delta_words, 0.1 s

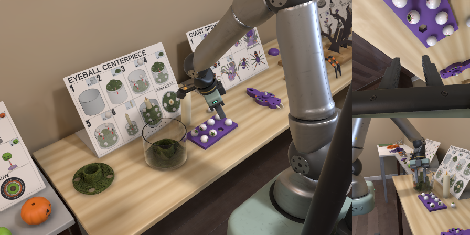R 128 650 907, 38 90 20, -21 -13 97, 35. Base. Camera 788, -2 60 80, 100 4 0

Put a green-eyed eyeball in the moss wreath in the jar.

R right 21 down 37 away 39 tipnear 2 ccw 11 tipright 9 B500500500
